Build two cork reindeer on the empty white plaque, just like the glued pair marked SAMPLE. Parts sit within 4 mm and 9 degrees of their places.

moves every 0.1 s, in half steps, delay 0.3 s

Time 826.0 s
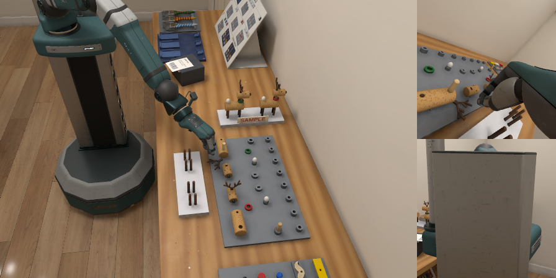C545 R505700438528593477567464435000t515541625i517551626m506543572e416608514

R508494498469482510500t500503499
R508494498469484510500t500504498i500498499m500500502
R508496498469484510500i501496499
R508496498468484511500t501504498m500500499
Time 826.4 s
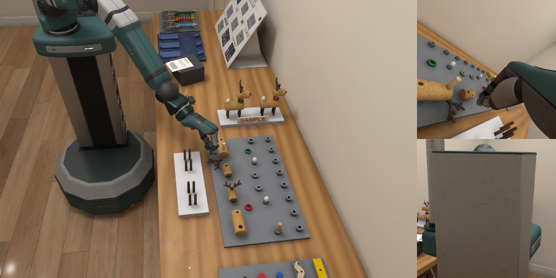C545 R506699437525589463576458451000t515540625i517552626m506544571e417609514

R508498498468486511500m500500498
R508498498467486509500
R508498498467488509500
R508498498468488511500m500500499
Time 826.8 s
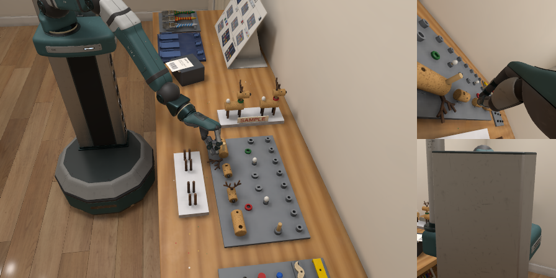C545 R508697436524581446585456471000t515541624i517552626m506544571e418611515

R506500497468488511500
R506500497466490510500
R508500498466490510500
R508500498466490510500
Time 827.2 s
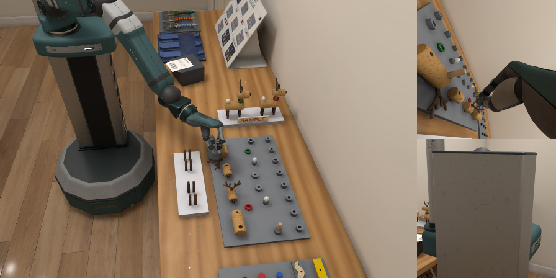C545 R510697435524568430590458489000t515541624i517552626m506544570e420613515

R508502498465492512500i500497499
R507502495468494511500
R504502498480496507500t500504499
hold
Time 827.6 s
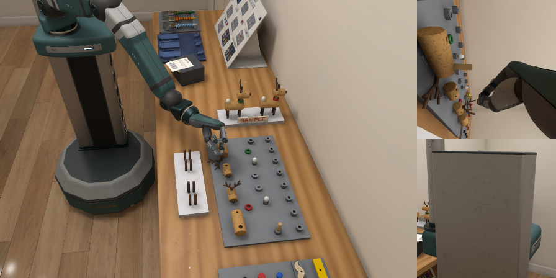C545 R512696434524548416594466508000t515540624i517552626m506544570e421618515

R500498500498500499500
R500500500t501504498i501499499
hold
Rt500503499i500500499
